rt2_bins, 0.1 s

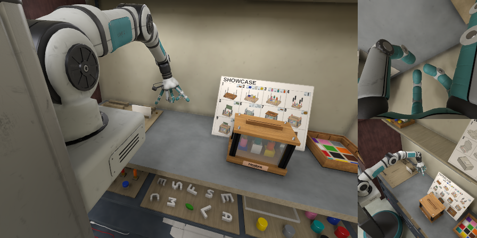R 789 -7 106, 3 -31 -95, 98 -18 9, 22, tips 0 -19 132, 112 -36 130, 11 15 133, -11 15 133, -113 -36 129. Base. Camera -142 -256 486, 87 20 -46, 25 -97 6

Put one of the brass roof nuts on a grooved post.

0 128 129 122 128 128 128 219 128 128 128 128 128 128 128 128 128 128 128 128 128 128 128 128 128 128
